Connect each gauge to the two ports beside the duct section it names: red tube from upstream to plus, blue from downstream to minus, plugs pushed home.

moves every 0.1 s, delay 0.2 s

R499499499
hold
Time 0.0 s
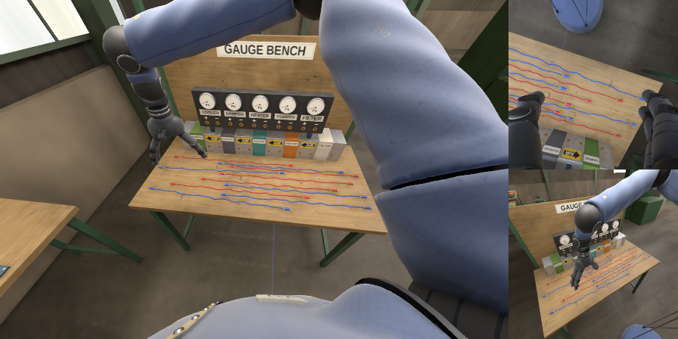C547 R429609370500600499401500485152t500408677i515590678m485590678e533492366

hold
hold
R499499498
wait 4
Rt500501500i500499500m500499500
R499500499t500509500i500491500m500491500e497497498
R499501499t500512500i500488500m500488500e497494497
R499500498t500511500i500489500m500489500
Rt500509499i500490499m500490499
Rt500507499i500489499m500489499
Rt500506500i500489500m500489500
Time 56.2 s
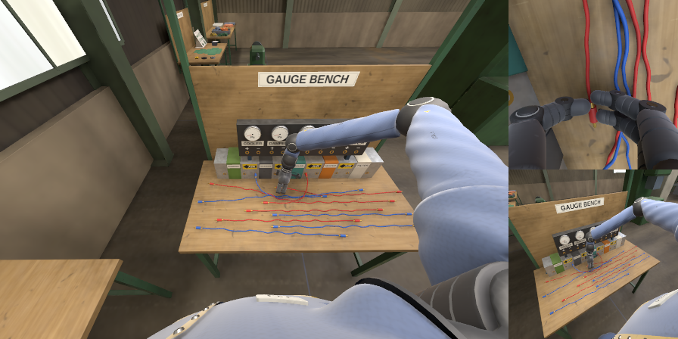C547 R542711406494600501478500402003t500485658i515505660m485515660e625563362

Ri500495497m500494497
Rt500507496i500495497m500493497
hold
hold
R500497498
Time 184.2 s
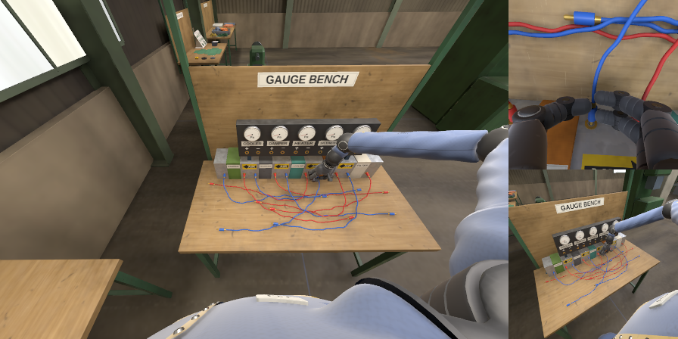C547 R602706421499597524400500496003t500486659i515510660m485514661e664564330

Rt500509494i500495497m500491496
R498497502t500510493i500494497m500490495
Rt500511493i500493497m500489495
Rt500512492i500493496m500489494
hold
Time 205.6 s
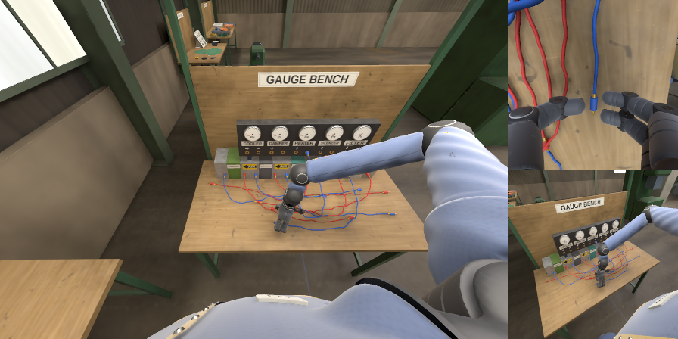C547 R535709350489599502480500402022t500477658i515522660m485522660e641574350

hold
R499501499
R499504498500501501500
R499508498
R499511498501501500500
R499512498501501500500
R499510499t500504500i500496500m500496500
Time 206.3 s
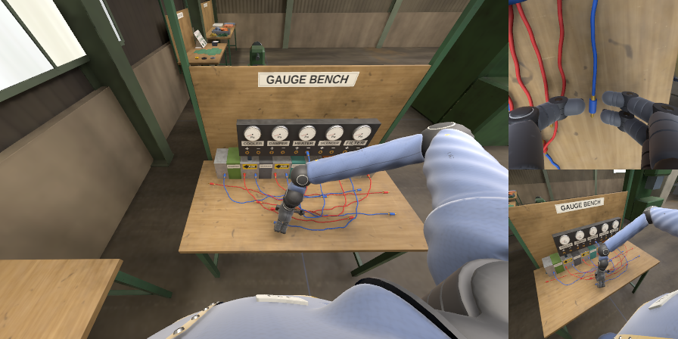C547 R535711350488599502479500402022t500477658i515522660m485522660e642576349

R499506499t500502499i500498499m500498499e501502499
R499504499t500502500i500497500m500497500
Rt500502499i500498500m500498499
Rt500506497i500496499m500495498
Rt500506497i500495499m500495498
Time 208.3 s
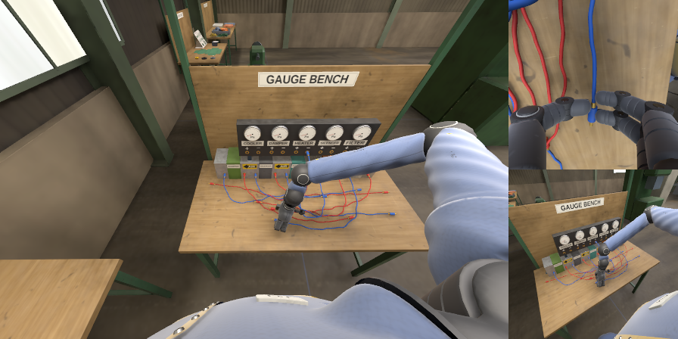C547 R535709350488599503478500402005t500485658i515512659m485514660e642574349

R499495499
R499489499500501500500
R500482498e505487499
R503475498500502500500
R509470498500504500500
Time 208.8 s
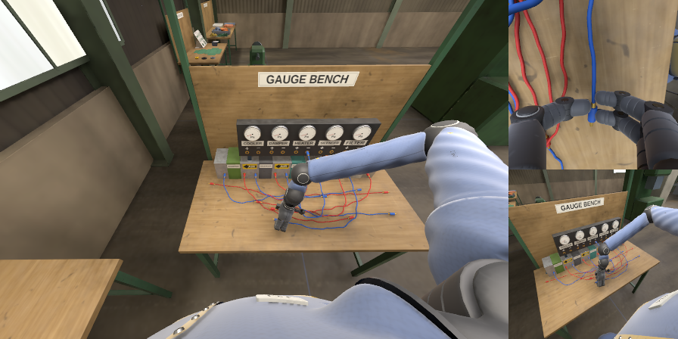C547 R535706350488599503478500403005t500485658i515511659m485514660e643571349

R518469497500506500500
R528469496500508500500t500506498i500497499m500495498
R539473496500510500500t500507497i500496498m500494497
R547478496500512500500t500508496i500495497m500493497e547482454
R552481494499513500500t500509495i500494497m500491496e548483447
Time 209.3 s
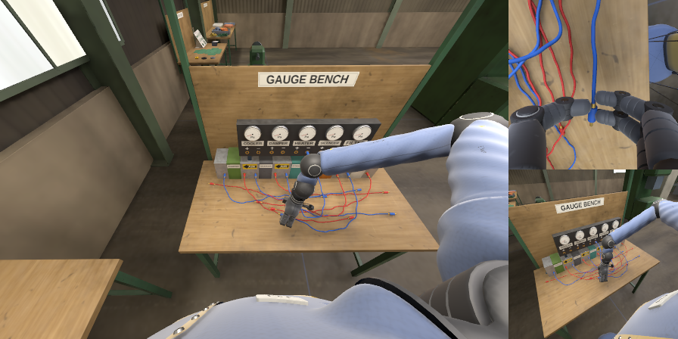C547 R545690349487599505467501406004t500486658i515511660m485514660e658562338

R554481494500513500500t500508496m500492497e547486440
R555482495500514500500t500509495i500494497m500491496e545486436
R554482495500514500500t500510494i500493496m500490495
R554482494500514500500t500509495i500494497m500490496
R554482494500514500500t500508495i500495497m500491496
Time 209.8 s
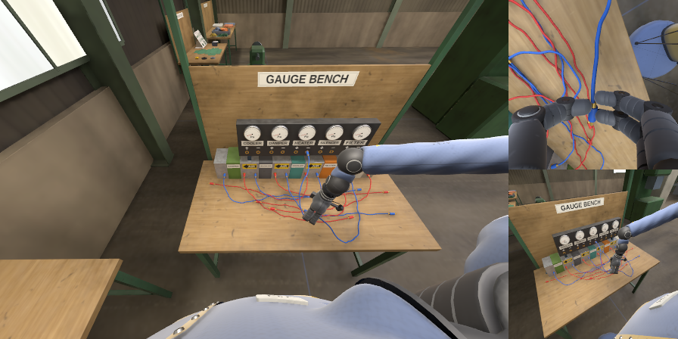C547 R571681347488599508447500415004t500486658i515511659m485514660e677555314

R555482495500513500500t500505498i500497499m500494498
R555482496500513499500t500505497
R552483499500514499500
R548483504501514500500t500506497i500496498m500493497
R543484514501514500500m500494497
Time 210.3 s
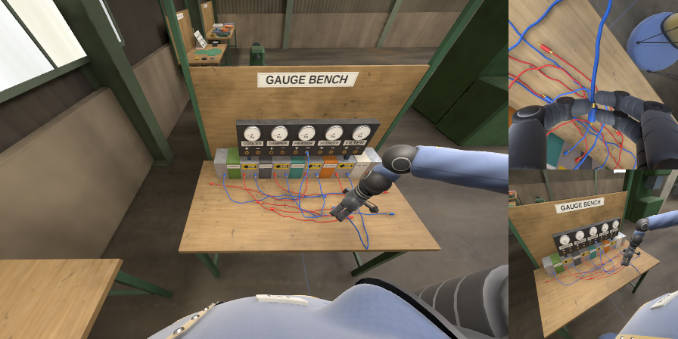C547 R603671346490599511425499433004t500486659i515511660m485514661e694551272

R536484524500514499500t500505497i500497498
R530485536500514499500t500506497i500496498
R525487545501514500500
R521487550501514500500i500497498
R520486551501514499500i500496498m500493497
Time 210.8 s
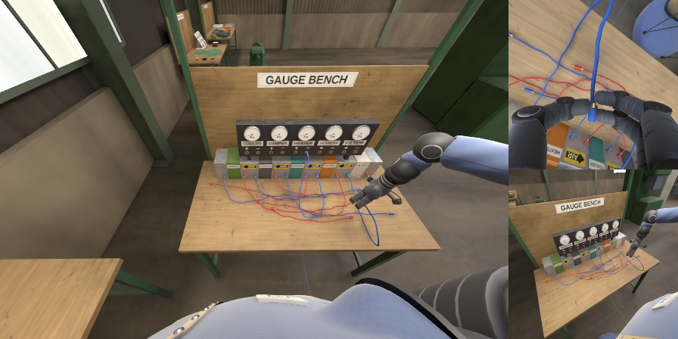C547 R623664357492599514412499453004t500486659i515511660m485514661e695551265

R519487551501513499500
R518488549501513499500t500507496i500495497
R516491546501512499500t500508495m500492496
R515494542501510499500t500509494i500494496m500491495
R513497539501509499500t500510494i500493496m500490495
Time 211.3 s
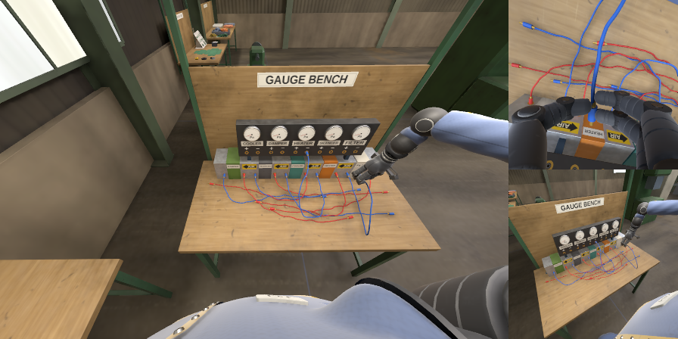C547 R635659384495599516403499477004t500486659i515511660m485514661e692550280

R511500535501507499500t500511493i500492495m500489494
R509502532501506499500i500492496
R509502529501505500500
R507502524501504500500
R505501518501504499500t500510494i500494496m500490495
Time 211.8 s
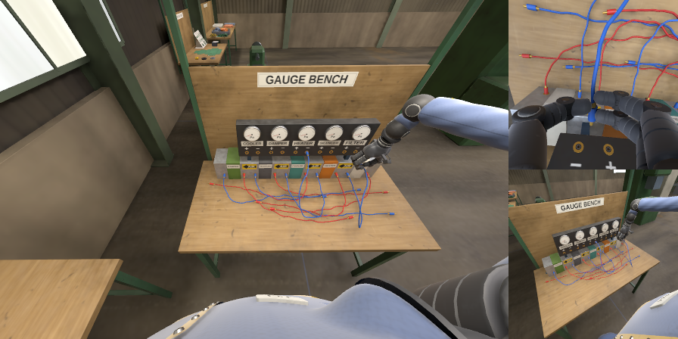C547 R642659405498599516400499493003t500486659i515510659m485514661e686550295

R503500512501503499500i500495497
R501499507t500506497i500497498m500493497
R501499503m500494497
Ri500497498e498485504
hold
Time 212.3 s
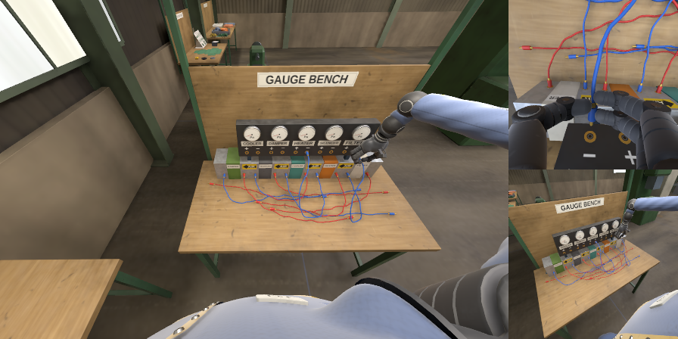C547 R645660415499599517400499498003t500486659i515510660m485514661e683551301

Rm500493497
Rm500494497
hold
R499498501
R499497505
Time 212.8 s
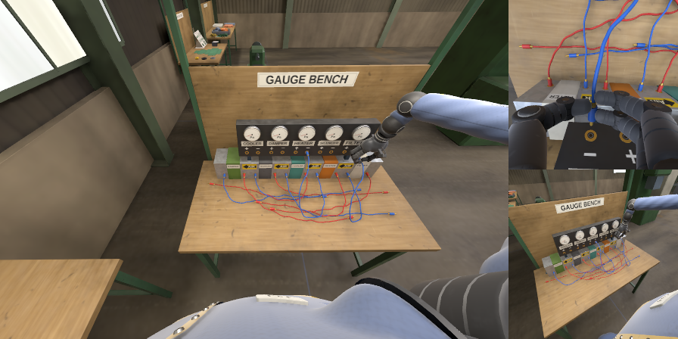C547 R645660416499598517400500498004t500486659i515511660m485514661e683547302

R498496508500499499500
R498496509500498499500
R499497508
R500498506
R499498504
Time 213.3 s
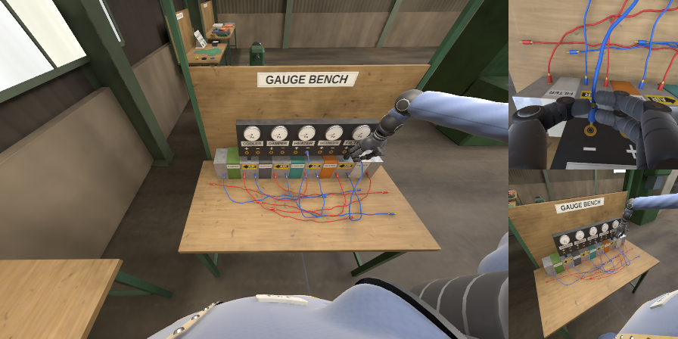C547 R645660419500598517400500497004t500486659i515511660m485514661e681547305

R499497503
R499497503
R499497502
R498497502
Rm500493497
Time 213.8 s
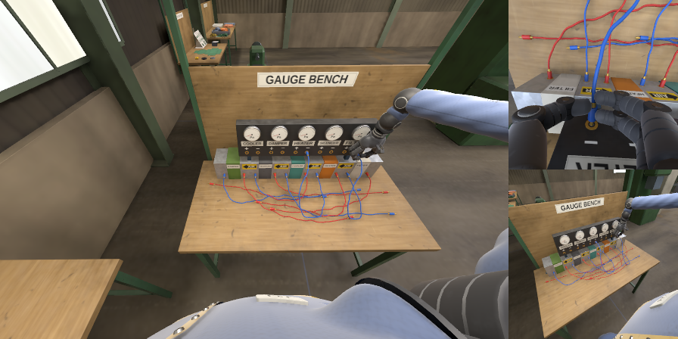C547 R645659422500598517400500497004t500486659i515511660m485514661e680547308

R499497502t500507496i500495498
Rt500508495i500495497m500491496
Rt500510494i500494496m500490495
Ri500493496
Rt500512493m500489494
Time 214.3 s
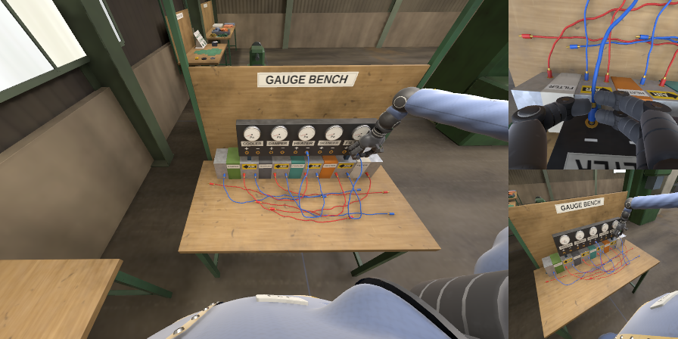C547 R645659423500599517400500497003t500486659i515510660m485514661e679547309

R499497502t500517489i500488493m500484491
R499498504t500520486i500485491m500481489
R499498505t500521486
R499498505t500521485i500486491m500480488
R498498505
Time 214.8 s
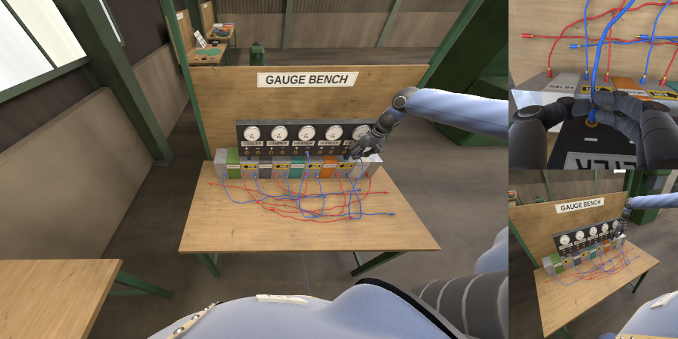C547 R645659424500598517400500497002t500487659i515508659m485514661e679547310

R498498507
R499498508
R498498509
R498497510
R498497509
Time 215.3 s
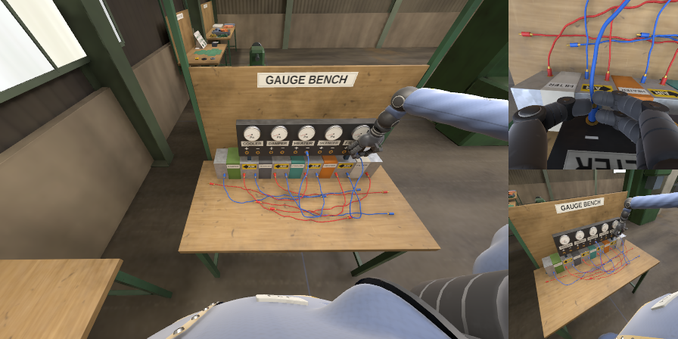C547 R646659425500599517400500496001t500487659i515508659m485515661e679547312

hold
hold
hold
hold
R498497504
